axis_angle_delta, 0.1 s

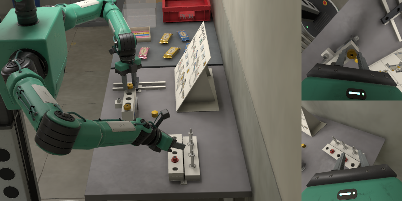R 575 -238 158, 62 51 -60, 64 -77 0, 42. L 380 249 136, 0 0 -100, 77 64 0, 37. Base. Camera 558 -1699 1195, -4 86 -51, 100 2 -5

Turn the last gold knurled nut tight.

right position: 0.0 0.0 0.0
left position: 0.0 0.0 0.0; rotation: 0.00 0.00 1.00 25.0
base: 0.0 0.0 0.0
